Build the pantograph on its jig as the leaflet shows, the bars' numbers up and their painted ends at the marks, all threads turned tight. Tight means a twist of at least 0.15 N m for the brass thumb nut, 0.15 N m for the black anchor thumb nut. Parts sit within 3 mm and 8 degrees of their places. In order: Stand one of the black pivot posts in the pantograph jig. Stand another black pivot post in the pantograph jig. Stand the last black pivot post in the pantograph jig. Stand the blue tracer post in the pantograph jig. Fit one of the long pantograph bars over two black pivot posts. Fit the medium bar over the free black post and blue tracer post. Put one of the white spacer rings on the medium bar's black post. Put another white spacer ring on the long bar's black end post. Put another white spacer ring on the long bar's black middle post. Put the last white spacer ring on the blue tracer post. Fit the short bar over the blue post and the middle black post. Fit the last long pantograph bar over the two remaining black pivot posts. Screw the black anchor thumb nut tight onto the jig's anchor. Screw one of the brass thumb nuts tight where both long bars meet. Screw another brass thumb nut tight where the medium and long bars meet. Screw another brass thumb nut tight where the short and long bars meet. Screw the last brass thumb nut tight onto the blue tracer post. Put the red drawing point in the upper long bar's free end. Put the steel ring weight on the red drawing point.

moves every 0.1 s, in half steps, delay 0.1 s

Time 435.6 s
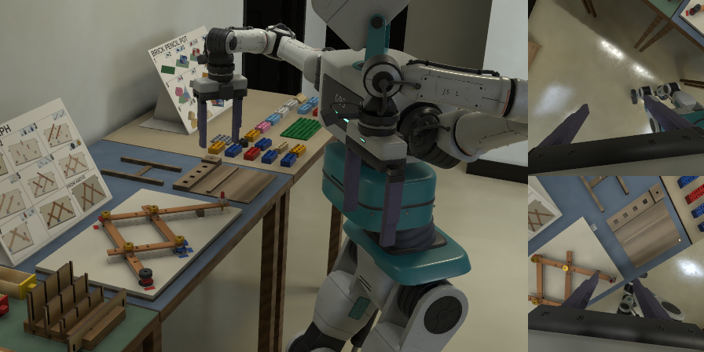C523 R473690751499600499589501546081e510639814 L548660573500600500464500593128e622604572

R493476531
R497486519502500500500
R498494509
hold
hold
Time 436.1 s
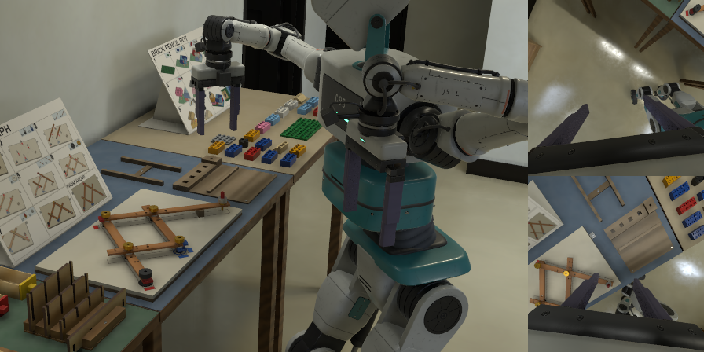C523 R472685757500600500589500546081e514639816 L548660573500600500464500593128e622604572

hold
R497506488500494500460
R496510474500484500460
R490518453500472500460
R483526432500458500500
R478534411500444500500e420494452 Le500500500
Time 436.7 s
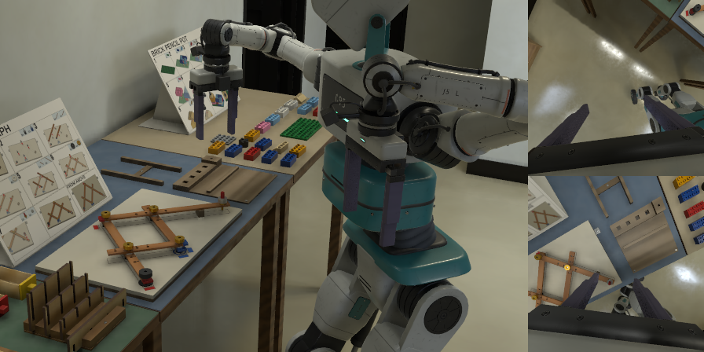C523 R471687751500600500583500556081e509639813 L548660573500600500464500593128e622604572

R476538393500436500470e410492438
R476540386498430500500
R476544384498428500500
R473544383498428500500
R473542383498430500500
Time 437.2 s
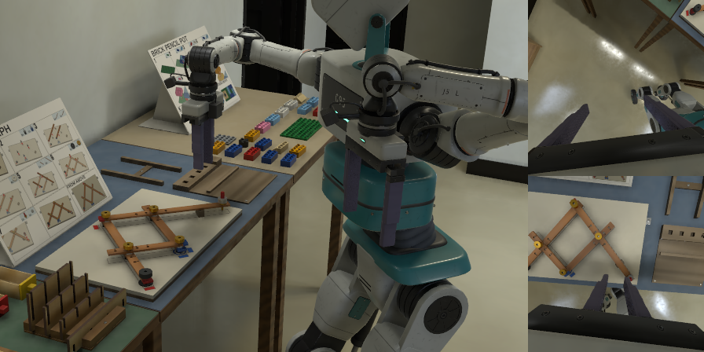C523 R465698723501600501536499593036e485638794 L548660573500600500464500593128e622604572

R473542383499430502500
R474542387499430502500
R477538397496436501500e465510408
R480534410498444500500
R482530428499456502500
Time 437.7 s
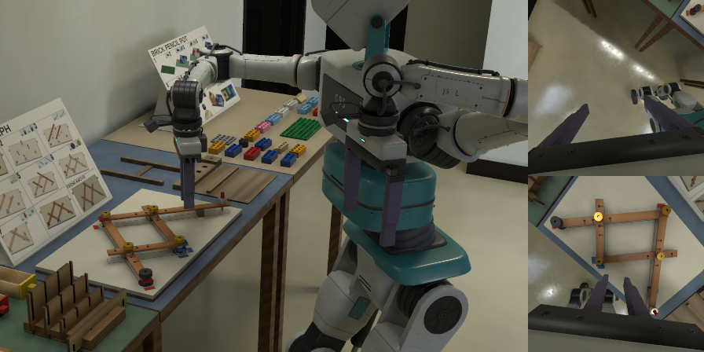C523 R458709692501600501472500596036e470643766 L548660573500600500464500593128e622604572

R487528446497468503500
R491524471498482500500
R495520489498492500500
R499512496
R500504500
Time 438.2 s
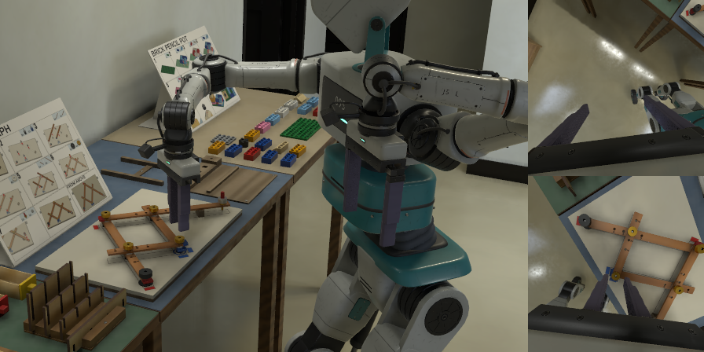C523 R455717680500600500447500585036e467646754 L548660573500600500464500593128e622605573

hold
hold
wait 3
R500508502
R500518502
R500528502
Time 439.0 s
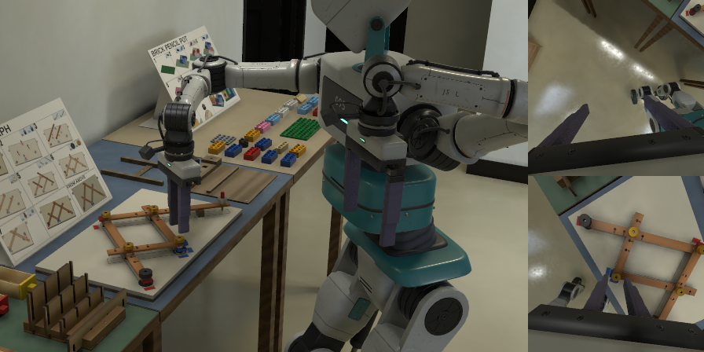C523 R455718680500600500447500585036e467647754 L548660573500600500464500593128e622605573

R500532500
R500528500
R500516500
R500508500
hold
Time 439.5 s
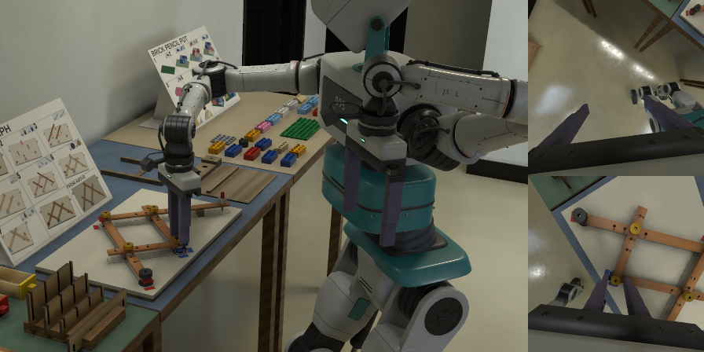C523 R455724680500600500447500585036e467650754 L548660573500600500464500593128e622605573

hold
R500500500500500500464
hold
hold
hold
hold
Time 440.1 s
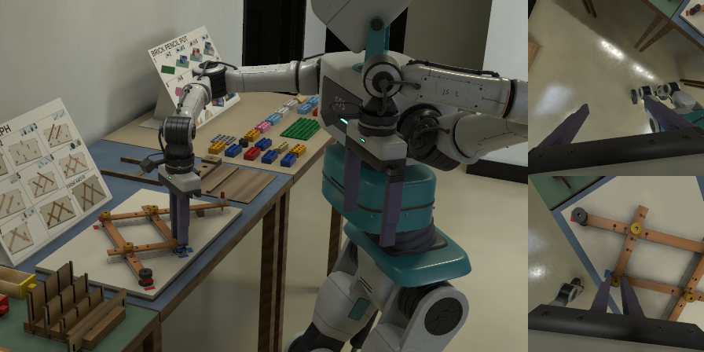C523 R455725680500600500447500585022e468650754 L548660573500600500464500593128e622605573

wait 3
R498500500500538500500
R498500500500578500500
R498500500500592500500e500500498
R500500500500594500500
R500500502500594500500
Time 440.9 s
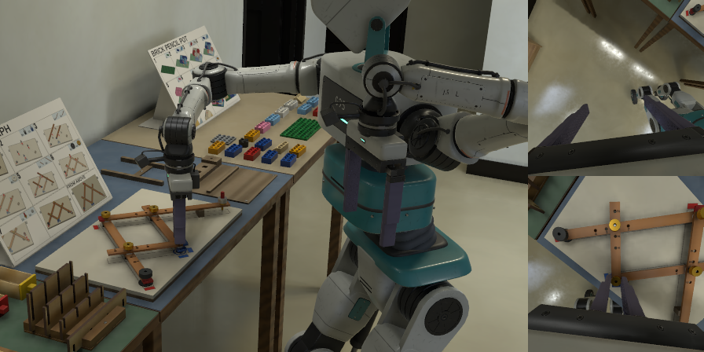C523 R455725680500600500490500599023e468651754 L548660573500600500464500593128e622605573

R500500502500586500500
R500500500500554500500
R500500500500520500500
hold
hold
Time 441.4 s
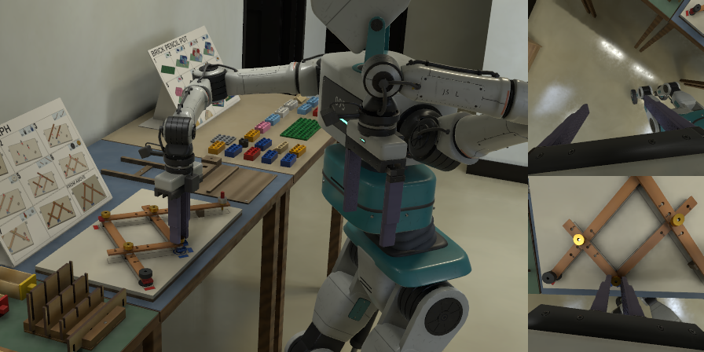C523 R455725680500600500547500588022e468652754 L548660573500600500464500593128e622605573

R500500500500528500500
R500500500500554500500e500498498
R500500500500540500500
hold
hold
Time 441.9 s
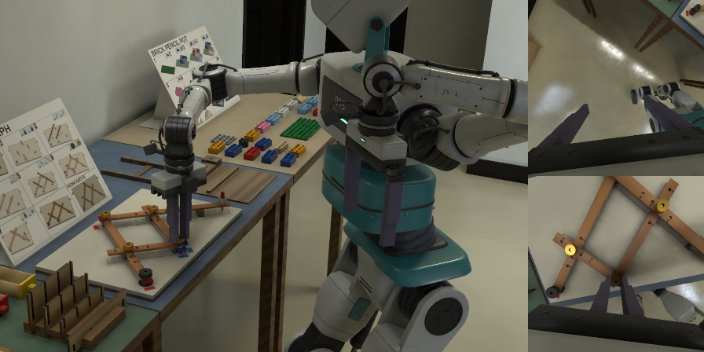C523 R455725680500600500568500574022e468652754 L548660573500600500464500593128e622605573

R500500500500530500500
R500500500500556500500
R500500500500542500500
hold
hold
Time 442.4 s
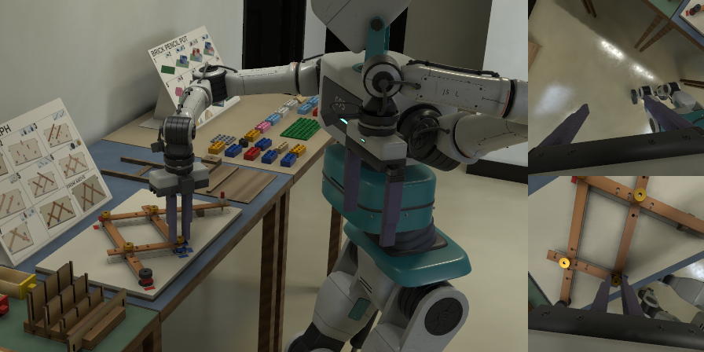C523 R455725680500600500585500553022e468653754 L548660573500600500464500593128e622605573

R500500500500528500500
R500500500500552500500
R500500500500540500500
Re500496498
hold
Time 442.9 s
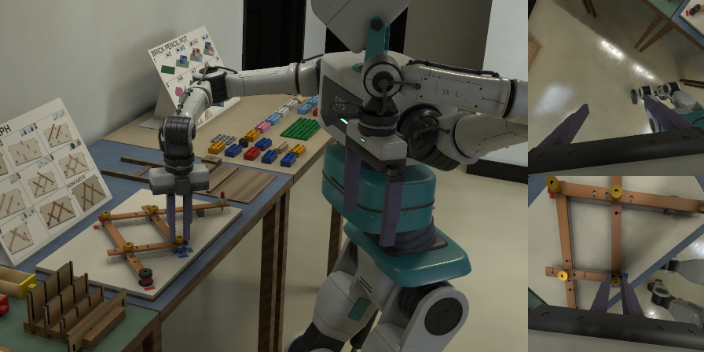C523 R455725680500600500595500530022e468654754 L548660573500600500464500593128e622605573

hold
R500500500500502500514
hold
hold
hold
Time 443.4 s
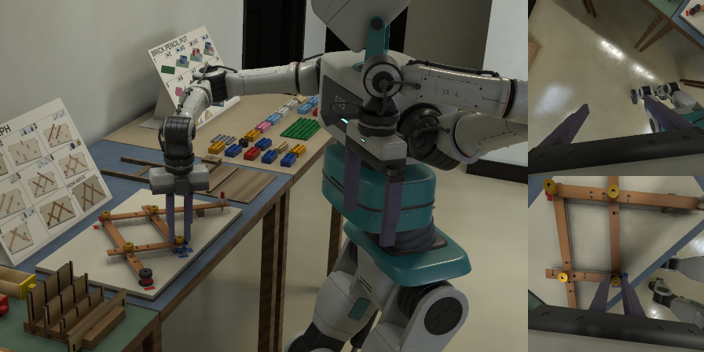C523 R455725680500600500596500529035e468653754 L548660573500600500464500593128e622604572

hold
hold
R500488500
R500474500500498500500
R497458497500494500500
R491448496500486500500
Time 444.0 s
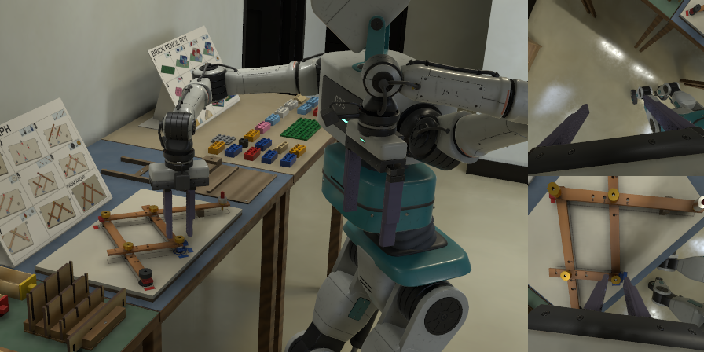C523 R455721680500600500596500529036e468652754 L548660573500600500464500593128e622604572

R477460491500468500500
R461480485500448500500
R450494481500430500500
R443498477500420500500e497490464
R439500478500416500500e498488459
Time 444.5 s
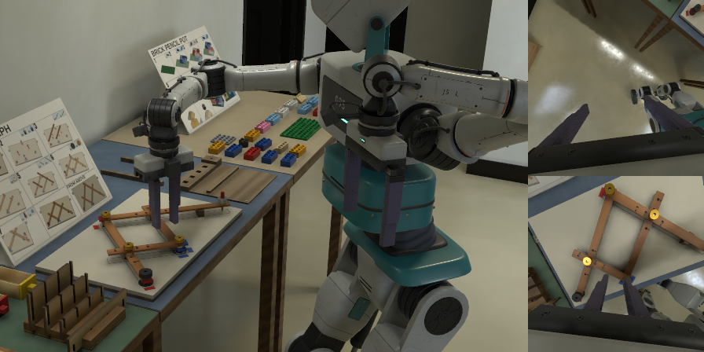C523 R446714677500600500573500568036e467648750 L548660573500600500464500593128e622604572

R439500478500414500500e500492457
R443500479500418502500e499492455
R448500480499426502500
R457502484499440502500
R468508487499456502500
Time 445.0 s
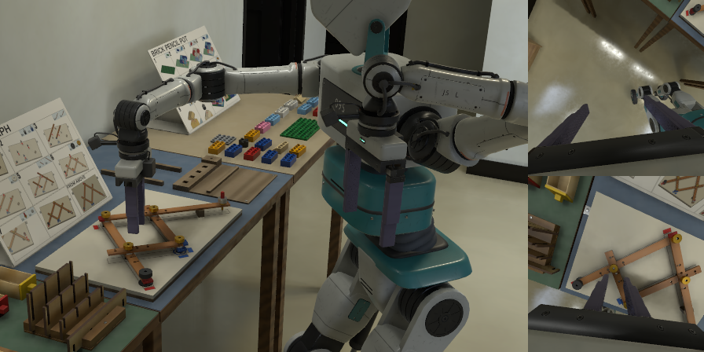C523 R430714671501600500508500600036e467646738 L548660573500600500464500593128e622605573

R482516492500474502500
R491516498
R498512500500498500500
hold
hold
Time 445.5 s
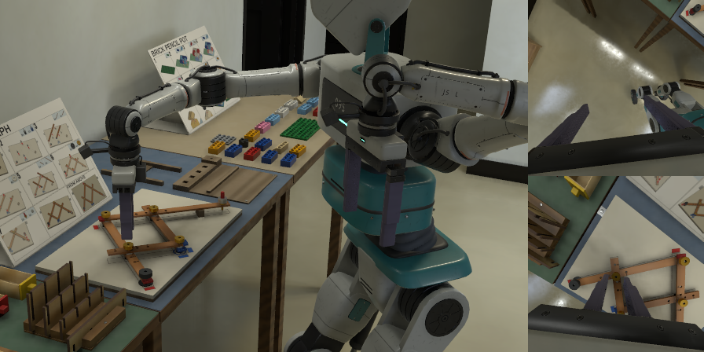C523 R427717670501600500491500600036e467647733 L548660573500600500464500593128e622605573

hold
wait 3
R500508500e500496500 Le501492496
R500516502
R500528502
R500536502
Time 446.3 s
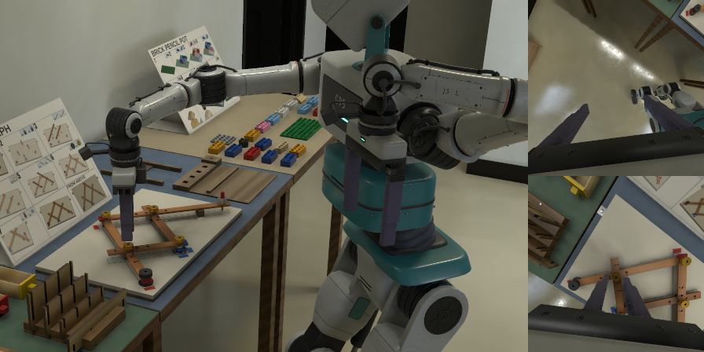C523 R427718670500600500491500600036e467647733 L548659573500600500464500593128e622604572

R498528499
R500516498
R502508500
hold
hold
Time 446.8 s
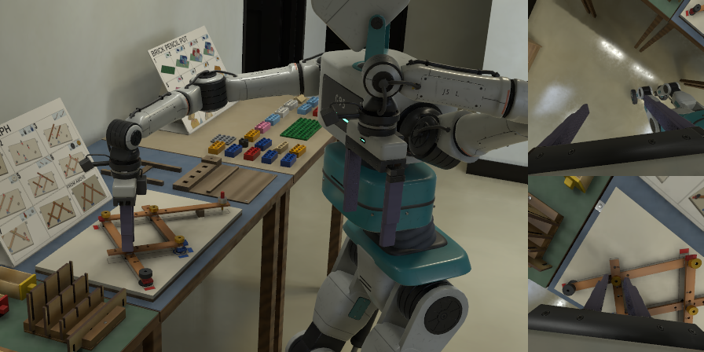C523 R427725670501600500491500600036e468651732 L548660573500600500464500593128e622604572

R498500500500500500464
hold
hold
hold
hold
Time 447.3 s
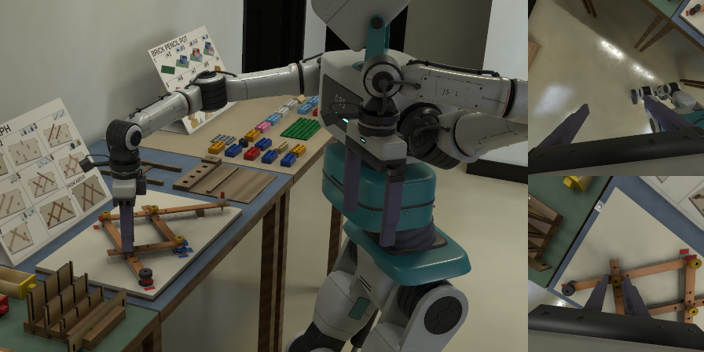C523 R427725670500600500491500600035e468651732 L548660573500600500464500593128e622604572

hold
hold
hold
R500500500500538500500
R500500500500576500500
R500500500500592500500e500500502
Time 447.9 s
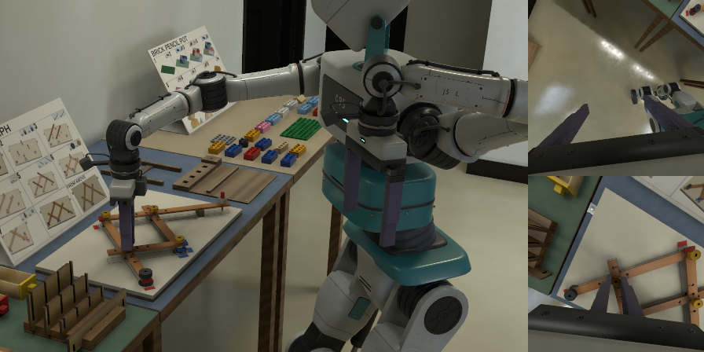C523 R427725670500600500510500599022e468651732 L548660573500600500464500593128e622604572

R500500500500594500500
R500498500500594500500
R500500500500586500500
R500500500500554500500
R500500500500520500500
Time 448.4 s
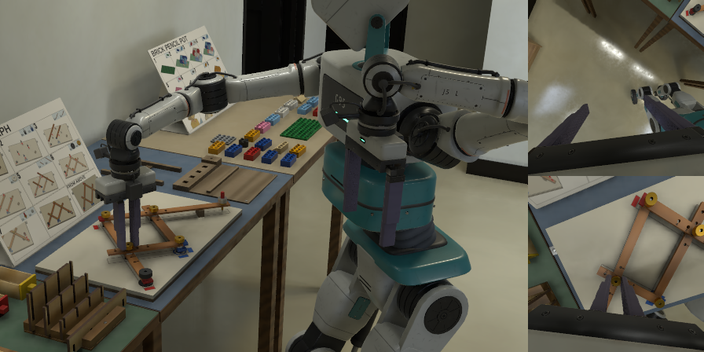C523 R427725670500600500579500561023e468652732 L548660573500600500464500593128e622604572

hold
hold
R500500500500528500500e498490499
R500500500500554500500
R500500500500540500500
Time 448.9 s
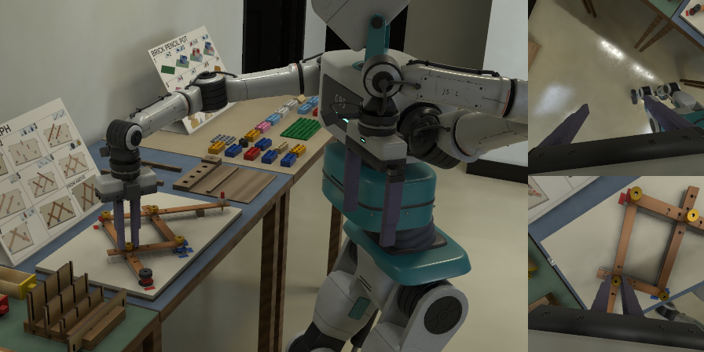C523 R427725670500600500589500546022e468651732 L548660573500600500464500593128e622604572

hold
hold
R500500500500502500514
hold
hold
hold
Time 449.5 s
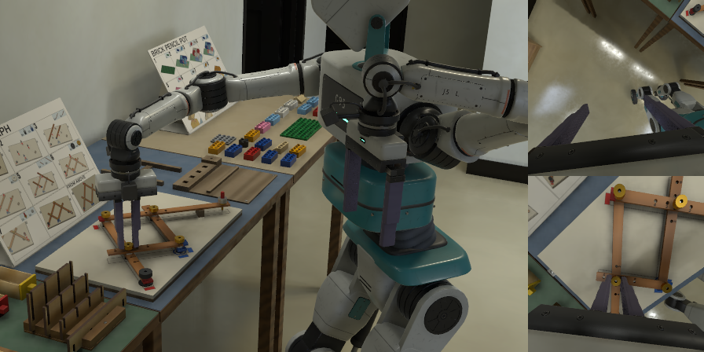C523 R427725670500600500594500535030e468651733 L548660573500600500464500593128e622604572

hold
hold
R500488500
R500470500
R500446500
R502430501500500500540
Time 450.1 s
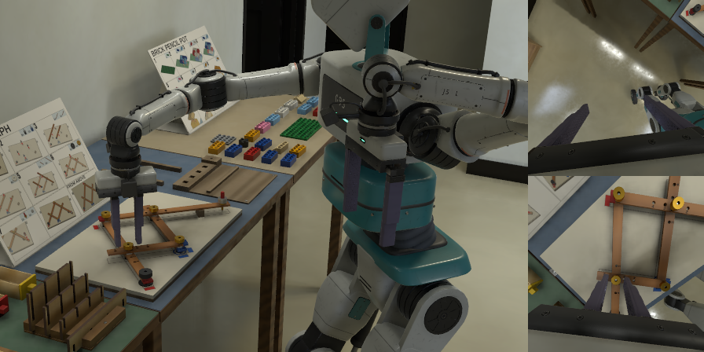C523 R427722670500600500594500534036e468650733 L548660573500600500464500593128e622604572

R511418510500500500540
R522416521500500500540
R538424538500500500540
R554436551502500500528e499470570
R564446560e503476578
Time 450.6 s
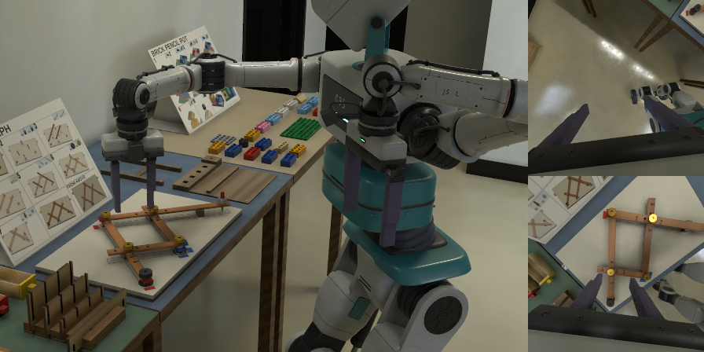C523 R432701674499600499594501534074e466641741 L548660573500600500464500593128e622604572

R570450565e507482579
R568454566e512482575
R565458562
R557466554
R545472540e513484544
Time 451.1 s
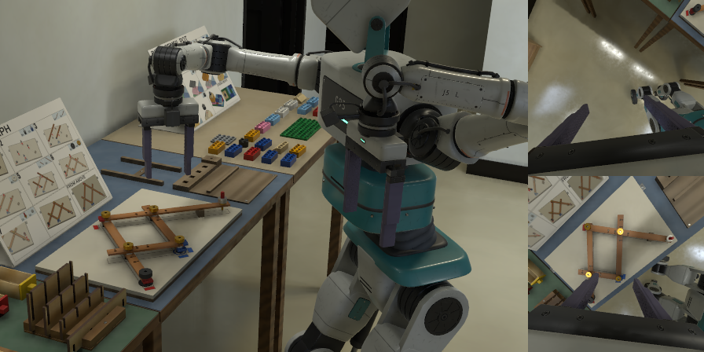C523 R449687691499600500594501534081e469636763 L548660573500600500464500593128e622605572

R529482528e512476530
R518490516e509478518
hold
R502498501
hold
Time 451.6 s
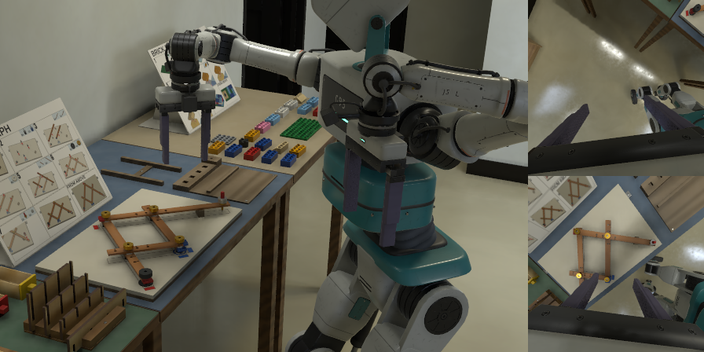C523 R457682698499600500594501534081e472631770 L548660573500600500464500593128e622604572

hold
hold
hold
hold
hold
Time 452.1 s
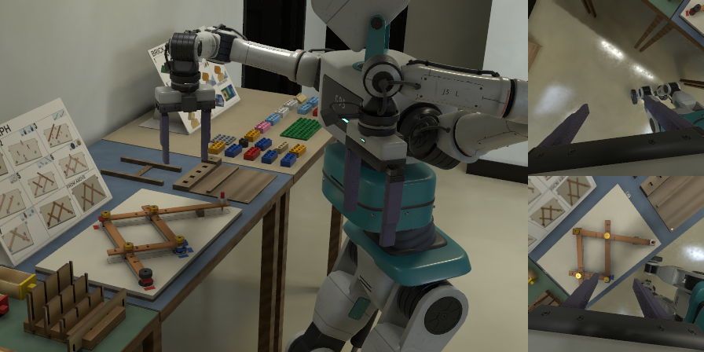C523 R457682698500600500594500534081e471631770 L548660573500600500464500593128e622604572

hold
hold
hold
hold
hold
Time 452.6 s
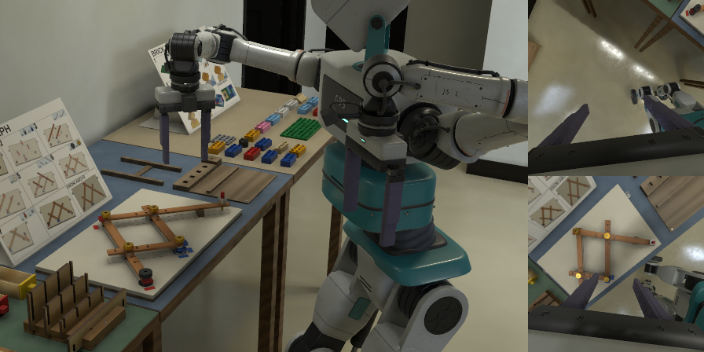C523 R457682698500600500594500534081e471631770 L548660573500600500464500593128e622604572

done
